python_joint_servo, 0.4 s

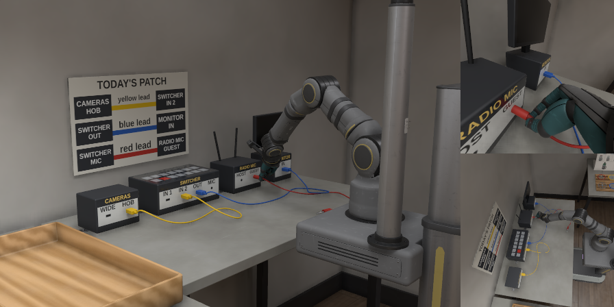R joints 14 50 -3 84 100 -23 -26, 630 -233 47, 56 4 -83, 5 -100 -1, 0, tips 14 30 104, 14 44 105, 5 37 54. Torso joints 524. Base. Camera -601 1242 522, 67 -71 -20, -73 -69 0
arm.servo_j([0.247, 0.871, -0.060, 1.465, 1.750, -0.401, -0.456])
arm.gripper.move(0.000)
arm.move_thumb(0.014, 0.030, 0.104)
arm.move_index(0.014, 0.044, 0.105)
arm.move_middle(0.005, 0.037, 0.054)
torso.move(0.524)
base.move(0.000, 0.000, 0.000)

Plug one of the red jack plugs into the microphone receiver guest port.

arm.servo_j([0.249, 0.871, -0.058, 1.462, 1.753, -0.402, -0.462])
arm.gripper.move(0.012)
arm.move_thumb(0.013, 0.021, 0.105)
arm.move_index(0.013, 0.057, 0.105)
arm.move_middle(0.005, 0.036, 0.061)
